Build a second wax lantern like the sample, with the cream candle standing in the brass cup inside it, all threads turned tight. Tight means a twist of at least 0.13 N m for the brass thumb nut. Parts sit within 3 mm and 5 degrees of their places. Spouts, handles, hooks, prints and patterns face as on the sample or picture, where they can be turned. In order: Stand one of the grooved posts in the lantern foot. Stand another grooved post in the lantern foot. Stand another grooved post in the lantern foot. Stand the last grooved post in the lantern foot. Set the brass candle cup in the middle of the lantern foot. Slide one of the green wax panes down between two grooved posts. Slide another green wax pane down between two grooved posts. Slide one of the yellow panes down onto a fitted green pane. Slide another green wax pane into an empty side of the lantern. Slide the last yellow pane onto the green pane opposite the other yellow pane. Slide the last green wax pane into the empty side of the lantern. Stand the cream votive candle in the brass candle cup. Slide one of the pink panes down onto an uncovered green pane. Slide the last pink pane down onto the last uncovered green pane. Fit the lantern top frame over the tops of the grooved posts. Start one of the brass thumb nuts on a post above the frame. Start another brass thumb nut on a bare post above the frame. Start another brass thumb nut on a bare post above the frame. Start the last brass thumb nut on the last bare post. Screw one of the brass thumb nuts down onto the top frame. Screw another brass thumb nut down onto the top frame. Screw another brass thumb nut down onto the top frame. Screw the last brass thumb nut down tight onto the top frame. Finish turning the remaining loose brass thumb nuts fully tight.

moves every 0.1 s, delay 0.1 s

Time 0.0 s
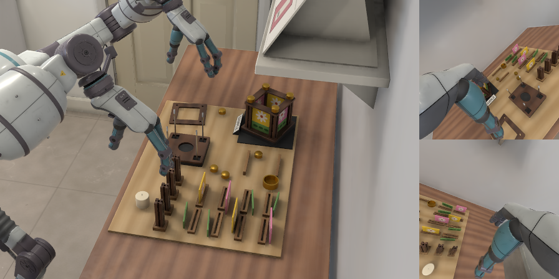C538 R464702491500600500587500450119t521486652i530630654m506630655e367681423 L490716611500600500413500549119t521514652i530370654m506370654e421731704

hold
B499502500
B498507500
B496514500
B493521500
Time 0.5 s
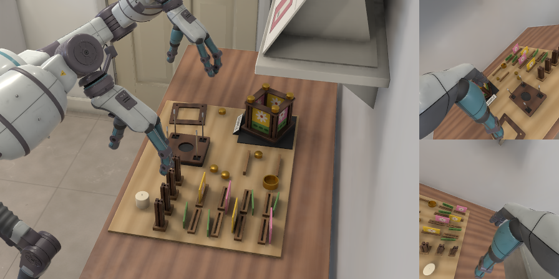C538 R465702492500600501587500450119t521486652i530630654m506630655e367681424 L490716613501600500413500549119t521514652i530370654m506370654e421731705

B491526500
B490530500
B489533500
B488534500
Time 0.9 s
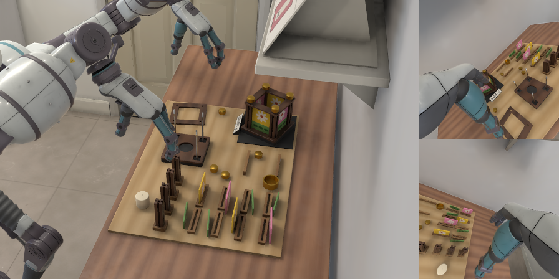C538 R467702505500600500587500450119t521486652i530630654m506630655e369681435 L492716625500600500413500549119t521514652i530370654m506370654e423731716

B489534500
B490532500
B491528499
B492522499
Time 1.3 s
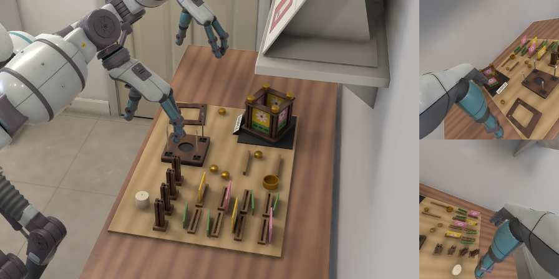C538 R470702520500600500587500450119t521486652i530630654m506630655e372681450 L495716640500600500413500549119t521514652i530370654m506370654e426731731

B494516500
B497510501
hold
hold
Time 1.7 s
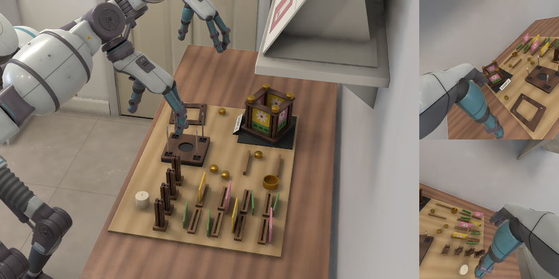C538 R471702527500600500587500450119t521486652i530630654m506630655e374681458 L496716647500600500413500549119t521514652i530370654m506370654e428731738

hold
hold
hold
hold
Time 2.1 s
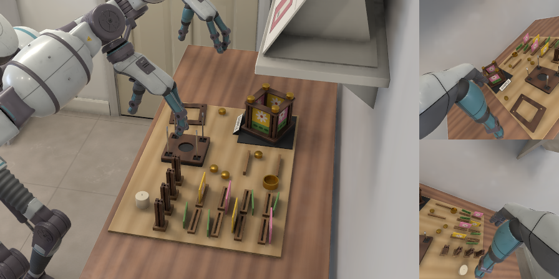C538 R471702526500600500587500450119t521486652i530630654m506630655e374681457 L496716646500600500413500549119t521514652i530370654m506370654e428731738

hold
hold
hold
hold
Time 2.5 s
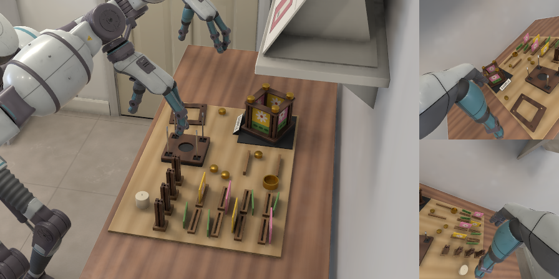C538 R471702526500600500587500450119t521486652i530630654m506630655e374681457 L496716646500600500413500549119t521514652i530370654m506370654e428731738

hold
Ri501500500
Ri502500500m501500500
Ri503500500m502500500
Rm503500500
hold
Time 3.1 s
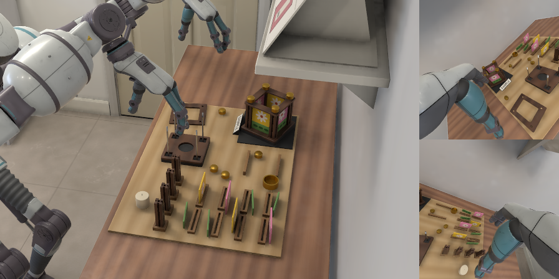C538 R471702526500600500587500450119t521486652i532629654m507630655e374681457 L496716646500600500413500549119t521514652i530370654m506370654e428731738

hold
hold
hold
R502506505500499500500t500502501i501495501m500498500 L507506497500506500500
R503513509500498500500t500505501i501491501m500494500 L513512494500513500500
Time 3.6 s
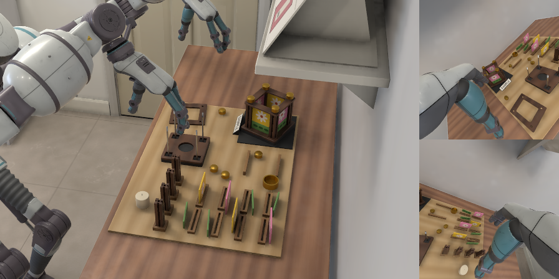C538 R471702526500600500587500450119t521486652i533629654m509630655e374681457 L496716646500600500413500549119t521514652i530370654m506370654e428731738

R505518512500497500500t500509501i500490500m500491500 L518516492499516500500
R506519513500497500500t500511501i500490500m500490500 L520516492499517500500
R505518513500497500500t500511501i500491500m500490500 L520516491499518500500
R504517512501497500500i500490500m500490500 L519517491499519500500
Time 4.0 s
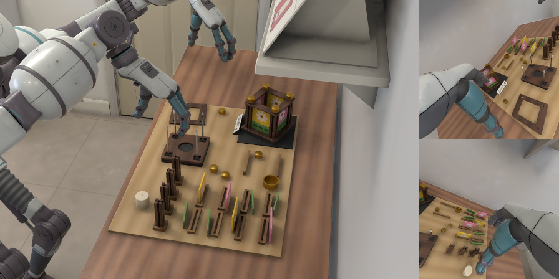C538 R473709531500600500589500454104t521494653i534617655m509621654e377684458 L503722643500600500425500567119t521514652i530370654m506370654e428729738

R504518513501496500500i500490500m500489500e506507501 L519517491499519500500
R505518513500496500500t500501498i500489500m500489500 L520517491499518500500
R505517512500497499500t500505499i500489500m500489500 L520517492499518500500
R505517512501497499500t500508500i500489500m500489500 L519517492499518500500
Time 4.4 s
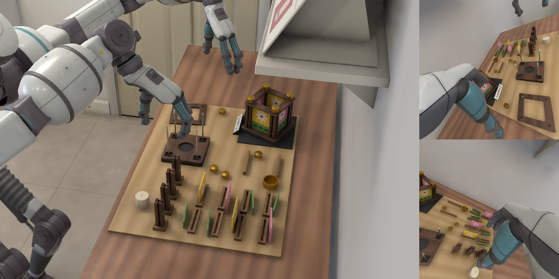C538 R475716536500600500591501458082t522503654i534603655m509607654e380687459 L512729639500600500447500585119t521514652i530370654m506370654e428718737

R505518512500497500500t500510500i500490500m500489500 L518515492499516500500
R504518513500497500500t500511500i500490500m500490500 L516513493499514500500
R504518513500497500500t500510500i500495500m500490500 L510508496499508500500
R504519512500497500500t500510500i500495500m500495500e506508501
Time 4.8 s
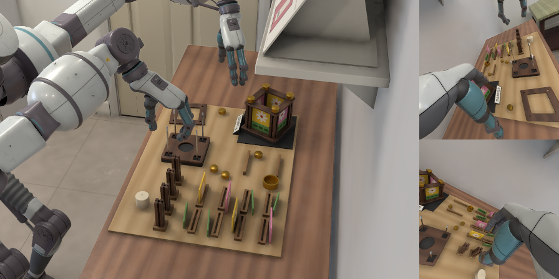C538 R477724542500600500593500462057t522514654i534590655m509593655e384691461 L519736636499600499469500595119t521514652i530370654m506370654e431705732

R504519511501496500500t500511500m500495500e506508502
R503519510501496499500t500511500i500497500e505509501 L499500500500500499500
R503520508500497499500t500503499i500497499m500497499
R503521506500497500500t501513497i499492498m500492498 L501500500
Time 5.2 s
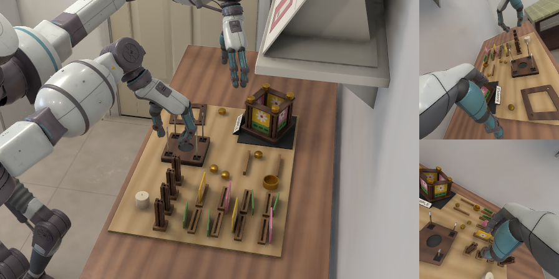C538 R479732547500600501594500467038t522527654i534585655m509585655e387695461 L520736636499600499472501596119t521514652i530370654m506370654e431704732

R502522505501497500500t500502500i500501500m500499500
R501522504501497500500t500504500i500500501m500499500 L500500500
R501521502500497500500t499498501i501504501m500503501
R501519501500497500500m500502501e501509498
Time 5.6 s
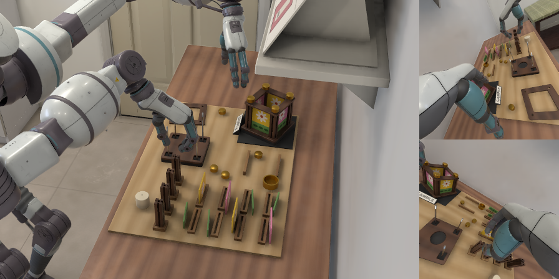C538 R480742549500600501596500471029t522533653i533582654m509582654e389701461 L520736636500600499472501596119t521514652i530370654m506370654e431704732

R500512501
R499505500500499499500t500499500
hold
R500500500500500500500
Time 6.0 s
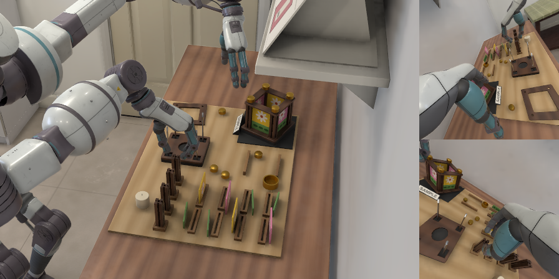C538 R480747549501600501597500474031t522532653i534584655m509584655e389703460 L520736636500600499472501596119t521514652i530370654m506370654e431704732

hold
hold
hold
R500505499
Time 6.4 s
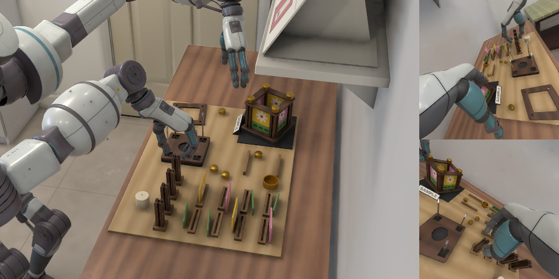C538 R480747549501600501597500474032t521532653i534584655m509584655e389703460 L520736636500600499472501596119t521514652i530370654m506370654e431704732

R500511498500501500500
R500514498
R500513499
R500513500
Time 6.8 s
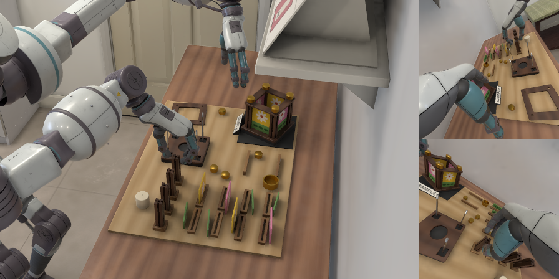C538 R480751549501600501596500473032t521532653i534584655m509584655e389706459 L520736635500600499472501596119t521514652i530370654m506370654e431704732

R500511500
R500507500
hold
hold
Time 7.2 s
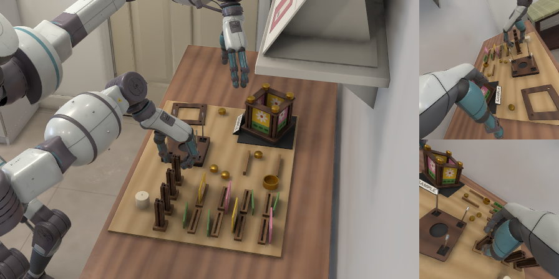C538 R480755549501600501596500473032t521532653i534584655m509584655e389708459 L520736636500600499472501596119t521514652i530370654m506370654e431704732

Rt500501500i500498500m500498500
Rt500504500i500495500m500495500
Rm500495500
Rt500504500i500495500m500494500
Rt500503500i500495500m500494500
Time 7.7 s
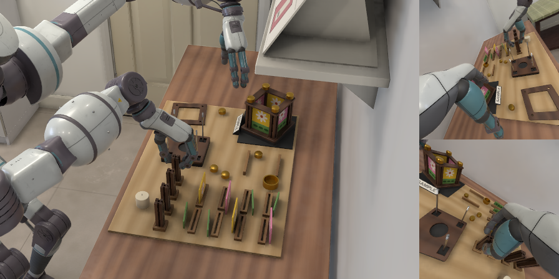C538 R480755549501600501596500473024t522535653i534579655m509579655e389708459 L520736636500600499472501596119t521514652i530370654m506370654e431704732

Rt500503500i500495500m500494500
Rt500503500i500495500m500494500
Rt500499500i500495500m500499499
Rt500507498i499498499m500497498
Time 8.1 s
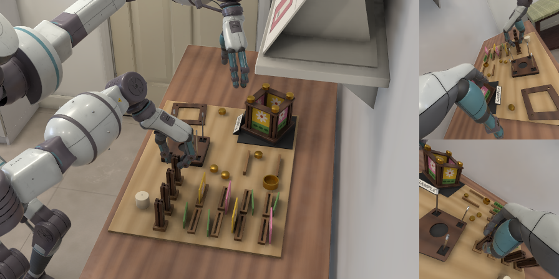C538 R480755549501600501596500473016t522537653i534574655m509573655e389708459 L520736636500600499472501596119t521514652i530370654m506370654e431704732

Rt501515496i498496498m500494497
Rt502521494i498493497m499491496
hold
Ri499491497m499490496
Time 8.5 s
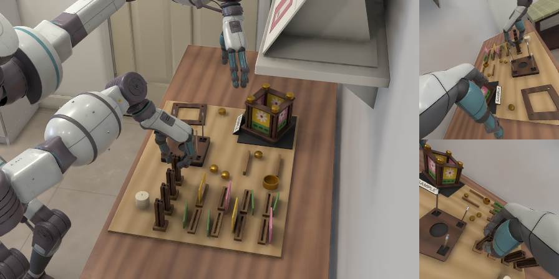C538 R480755549501600501596500473014t522539653i533574654m509573654e389708459 L520736636500600499472501596119t521514652i530370654m506370654e431704732

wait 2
R500492500e498493500
R500483500e498487502
R500471500500499500500e497484502
R500462501e498482504
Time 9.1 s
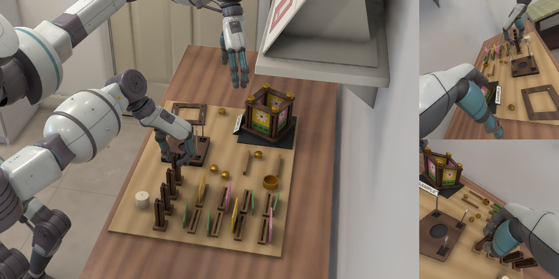C538 R480752548501600501596500473013t522539653i534573654m508573654e389706459 L520737635500600499472501596119t521514652i530370654m506370654e432705732

R502454504500499500500e499477507
R505453511e504475513
R509456521500499500500e511477520
R513463530500499500500e517477528
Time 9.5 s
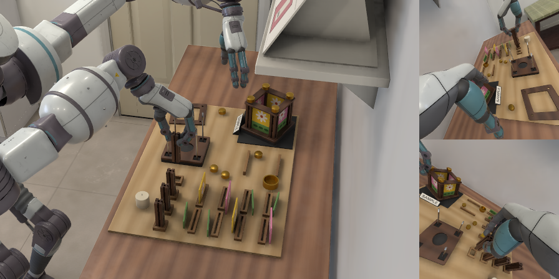C538 R481734551501600501597500475013t522539653i534573654m508573655e389697463 L520736635500600499472501596119t521514652i530370654m506370654e431704732

R517474539500498500500
R519482544
R520490546500499500500e526489540
R520493547e524490541
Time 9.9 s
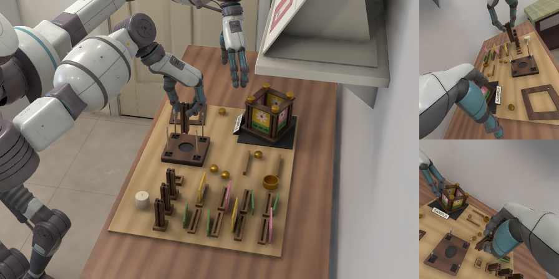C538 R487721566500600502597500477013t522539653i534573654m508573655e398689477 L520736636500600499472501596119t521514652i530370654m506370654e431704732

R519494548500499499500e523492542
R519496545500498499500e521494541
R514505534
R508515520
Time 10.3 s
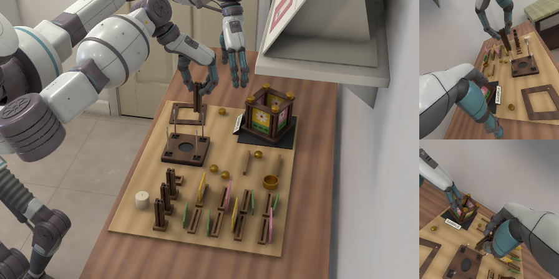C538 R496719586500600501598500479013t522539653i534573654m508573655e408685495 L520736636500600499472501596119t521514652i530370654m506370654e431704732

R504513507
hold
hold
hold
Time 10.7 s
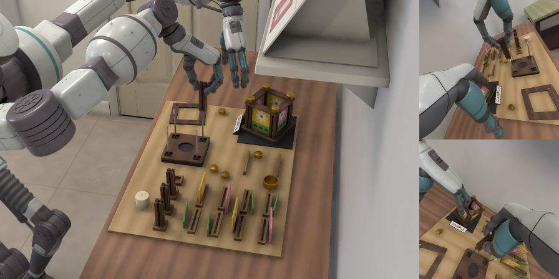C538 R498723591500600501598500479013t522539653i534573654m508573655e411687499 L521736635500600499472501596119t521514652i530370654m506370654e431704732

hold
hold
R500503499499498499500
R500506499499497499500
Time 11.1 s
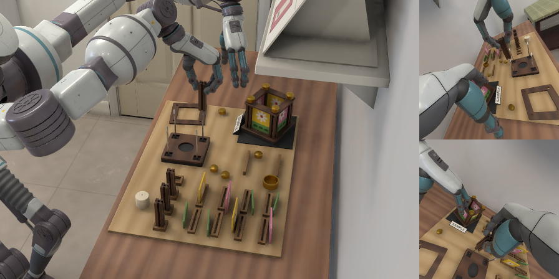C538 R498723592501600501598500479013t522539653i534573654m508573655e411687499 L520736636500600499472501596119t521514652i530370654m506370654e431704732

R500508499
R500509499
R500513500
R500518500
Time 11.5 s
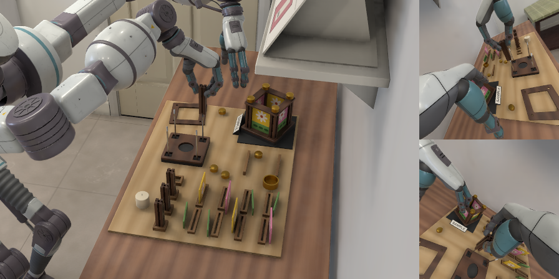C538 R498726591501600501598499482013t522539653i534573654m508573655e411689498 L520736635500600499472501596119t521514652i530370654m506370654e431704732

R500524500t500518494i498491497e502510496
R500527500e502509497
R500528500
R500528500
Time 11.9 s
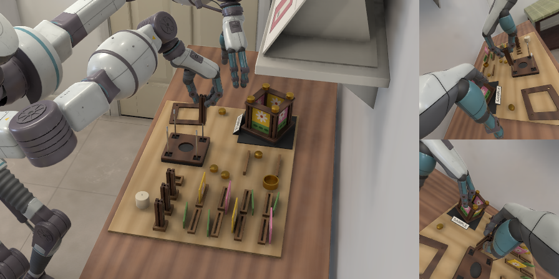C538 R498735591501600500598499482013t521540653i534573654m508573655e412693496 L520736635500600499472501596119t521514652i530370654m506370654e431704732

R500528500
R500527500
R500521500
R500514500e501503500
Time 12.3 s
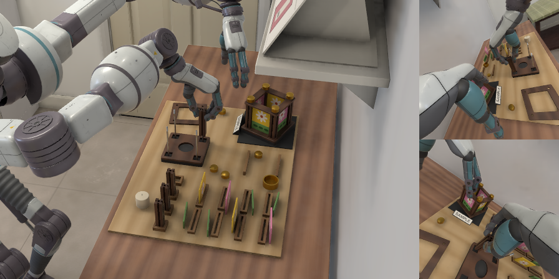C538 R498748591501600501598499482013t521539653i533573654m508573655e414700495 L520736635500600499472501596119t521514652i530370654m506370654e431704732

R500510500e500500500
R500508500t501514496i499493498m500493497e501503500
Rt500505499i500498499m500497499
Rt500499500i500501500m500501500
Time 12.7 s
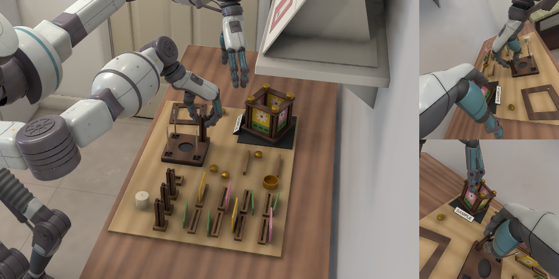C538 R498753591501600500598499482013t521539653i534573654m508573655e414701495 L520736636500600499472501596119t521514652i530370654m506370654e431704732

hold
Ri500501500m500501500
Rt500499500i500501500m500501500
Rt500497500i500503500m500503500
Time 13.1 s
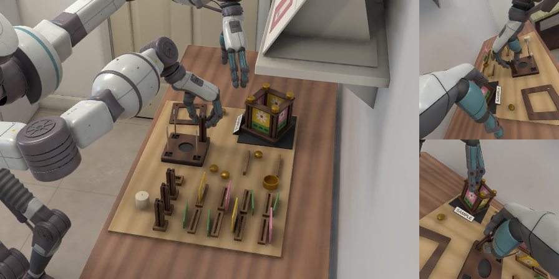C538 R498753591501600501598499482017t521537653i534575655m508575655e414701495 L520736636500600499472501596119t521514652i530370654m506370654e431704732

Rt500494500i500506500m500508500
Ri500506500
Rt501498500
Rt501501500
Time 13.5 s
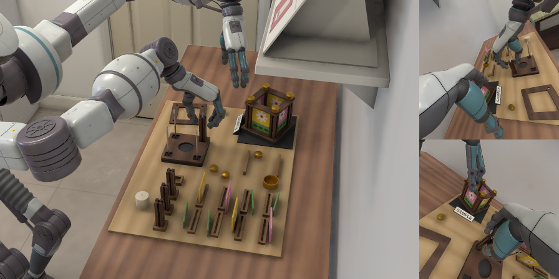C538 R498753591501600501598499482029t521532653i534581654m508582655e414701495 L520736636500600499472501596119t521514652i530370654m506370654e431704732

hold
hold
R500491500
R499480499t500499500i500502500m501501499
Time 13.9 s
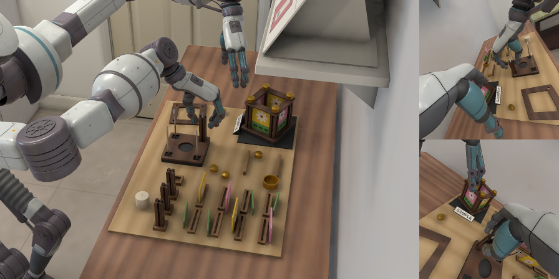C538 R498753591501600501598499482029t521533653i534582655m508583655e414701495 L520736636500600499472501596119t521514652i530370654m506370654e431704732

R498471495
R495469488m500501500
R490477474e485488480
R485489460e478494466
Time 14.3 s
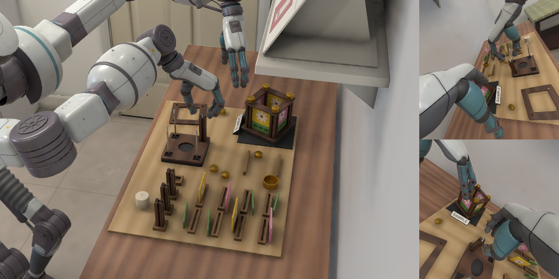C538 R497741588502600501598498482031t521533653i534584655m509584654e412697493 L520736636500600499472501596119t521514652i530370654m506370654e431704732

R483499452500501501500e475502459
R483502451e474506459
R482503452e472507460
R482503452e469507460
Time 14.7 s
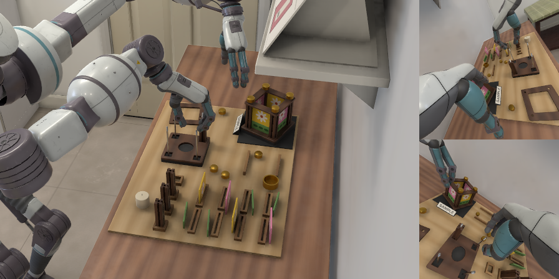C538 R490740567501600501598499481031t521532653i534584655m509584655e402697477 L520736635500600499472501596119t521514652i530370654m506370654e431704732

R482502452e468508462
R482502452500501501500e467506465
R482504452e466509466
R484505455e467508470
